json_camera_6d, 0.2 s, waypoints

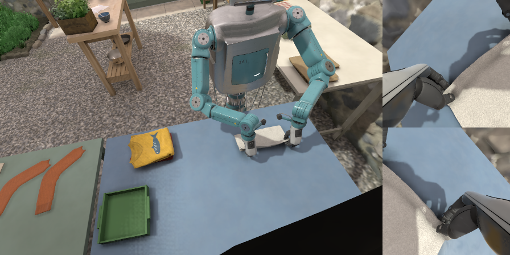R 299 118 1009, 3 20 98, 20 96 -21, 1, tips 15 32 125, 21 48 125, 7 48 126. L 511 66 1013, 4 21 98, -19 -96 21, 1, tips 17 -40 123, 21 -57 125, 4 -56 125. Base. Camera 938, -12 -59 -80
{"right": {"position": [0.299, 0.118, 1.009], "rotation": [0.980, -0.198, 0.008, 0.195, 0.959, -0.205], "gripper": 0.001, "thumb": [0.015, 0.032, 0.125], "index": [0.021, 0.048, 0.125], "middle": [0.007, 0.048, 0.126]}, "left": {"position": [0.511, 0.066, 1.013], "rotation": [-0.980, 0.199, -0.002, -0.194, -0.958, 0.213], "gripper": 0.001, "thumb": [0.017, -0.040, 0.123], "index": [0.021, -0.057, 0.125], "middle": [0.004, -0.056, 0.125]}, "base": [0.000, 0.000, 0.000]}

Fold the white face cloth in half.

{"right": {"position": [0.300, 0.120, 1.009], "rotation": [0.980, -0.197, 0.007, 0.194, 0.958, -0.210], "gripper": 0.000, "thumb": [0.018, 0.060, 0.115], "index": [0.019, 0.032, 0.118], "middle": [0.005, 0.039, 0.120]}, "left": {"position": [0.512, 0.067, 1.014], "rotation": [-0.980, 0.198, -0.003, -0.194, -0.957, 0.215], "gripper": 0.000, "thumb": [0.018, -0.058, 0.115], "index": [0.020, -0.043, 0.119], "middle": [0.005, -0.048, 0.121]}, "base": [0.000, 0.000, 0.000]}
